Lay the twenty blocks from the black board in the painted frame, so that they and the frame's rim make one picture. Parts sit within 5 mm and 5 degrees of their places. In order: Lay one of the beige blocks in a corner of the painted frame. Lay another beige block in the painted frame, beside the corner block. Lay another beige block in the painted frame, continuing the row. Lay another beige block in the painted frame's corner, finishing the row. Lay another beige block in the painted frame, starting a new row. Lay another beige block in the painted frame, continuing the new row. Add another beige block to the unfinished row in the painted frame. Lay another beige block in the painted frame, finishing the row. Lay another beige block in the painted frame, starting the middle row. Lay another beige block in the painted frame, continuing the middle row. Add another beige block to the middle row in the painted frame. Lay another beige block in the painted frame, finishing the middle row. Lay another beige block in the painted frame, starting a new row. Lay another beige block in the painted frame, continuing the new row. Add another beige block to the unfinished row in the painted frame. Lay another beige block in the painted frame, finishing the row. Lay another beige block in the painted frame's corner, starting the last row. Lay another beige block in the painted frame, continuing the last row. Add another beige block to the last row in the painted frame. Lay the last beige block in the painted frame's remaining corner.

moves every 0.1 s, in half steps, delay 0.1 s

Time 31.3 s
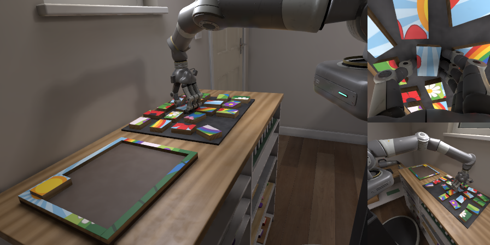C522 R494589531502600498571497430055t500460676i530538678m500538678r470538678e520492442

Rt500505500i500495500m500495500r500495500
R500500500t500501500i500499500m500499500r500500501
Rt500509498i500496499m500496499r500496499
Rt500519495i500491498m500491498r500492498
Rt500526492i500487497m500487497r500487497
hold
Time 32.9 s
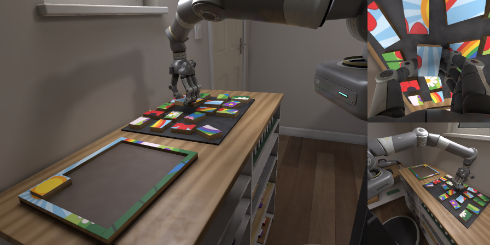C522 R493578529502600497575497434048t500463675i530535678m500535678r470535678e520486440

R459486429500446500500
R454496417500436498500
R450500413500432500500
R450498411500432500500e489474434
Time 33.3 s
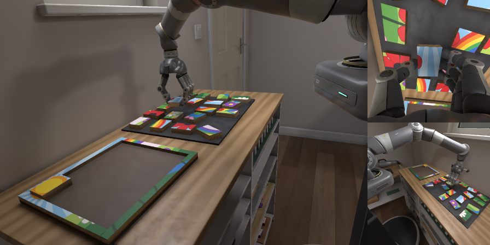C522 R484576513503600499596497472048t500463675i530535678m500535678r470535678e518478428

R450498411500432500500e493474436
R450500411500434500500
R452498413500434500500
R452498413500432500500
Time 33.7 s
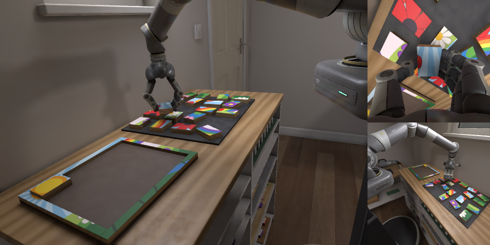C522 R474575496503600501598497518048t500463675i530535678m500535678r470535678e516471414

R450500411500432500500
R450500411500432500500
R452498413500432500500
R450498413498434500500
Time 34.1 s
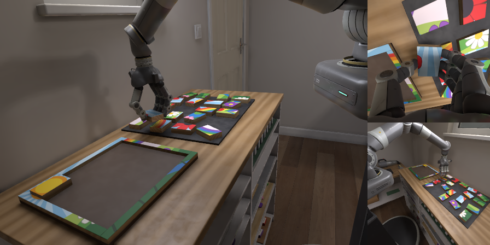C522 R461575474502600503571497570048t500463675i530535678m500535678r470535678e518466404

R450500413498434500500
R450498413500432500500
R452498411500432500500
R452500411500432500500
